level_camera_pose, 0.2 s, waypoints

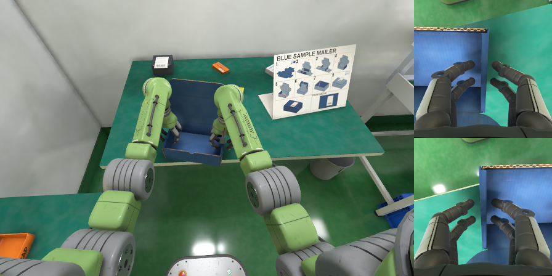R 68 660 465, 0 100 0, -99 0 16, 30, tips 18 -23 147, 18 23 147, -18 23 147, -18 -23 146. L -164 662 503, 0 100 -1, -99 0 17, 30, tips 19 23 147, 18 -23 147, -18 -23 146, -18 23 146. Base. Camera 724, 0 80 60, 100 0 0
R517665366500600500401500516030t500500500i500500500m500500500r500500500 L459666376500600499401500517030t500500500i500500500m500500500r500500500 B500500500

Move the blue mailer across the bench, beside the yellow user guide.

R517665366500600500401500516027t500503500i500497500m500497500r500502500 L459665376500600500401500517026t500497500i500503500m500503500r500498500
